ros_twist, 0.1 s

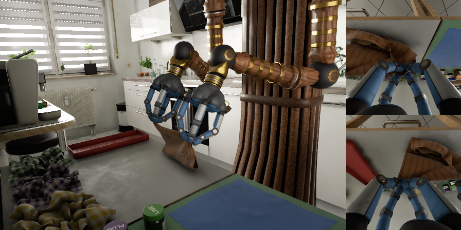R 556 -96 897, 53 0 -85, 61 70 37, 8, tips 0 -15 176, 7 -2 173, 0 13 174, -10 1 174. L 556 101 867, 52 -1 -85, -60 71 -37, 10, tips 0 16 176, 12 1 174, 0 -14 175, -12 0 174. Base. Camera 1007 630 1100, -58 -79 -22, -80 60 -5

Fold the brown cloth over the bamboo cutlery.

right_twist: {linear: {x: 0.051, y: -0.004, z: 0.025}, angular: {x: 0.03, y: 0.23, z: 0.04}}
right_gripper: {position: 0.000}
right_thumb: {thumb_x: 0.000, thumb_y: 0.000, thumb_z: 0.000}
right_index: {index_x: 0.000, index_y: 0.000, index_z: 0.000}
right_middle: {middle_x: 0.000, middle_y: 0.000, middle_z: 0.000}
right_ring: {ring_x: 0.000, ring_y: 0.000, ring_z: 0.000}
left_twist: {linear: {x: 0.058, y: 0.006, z: 0.036}, angular: {x: 0.01, y: 0.24, z: 0.00}}
left_gripper: {position: 0.000}
left_thumb: {thumb_x: 0.000, thumb_y: 0.000, thumb_z: 0.000}
left_index: {index_x: 0.000, index_y: 0.000, index_z: 0.000}
left_middle: {middle_x: 0.000, middle_y: 0.000, middle_z: 0.000}
left_ring: {ring_x: 0.000, ring_y: 0.000, ring_z: 0.000}
cmd_vel: {linear: {x: 0.000, y: 0.000}, angular: {z: 0.00}}
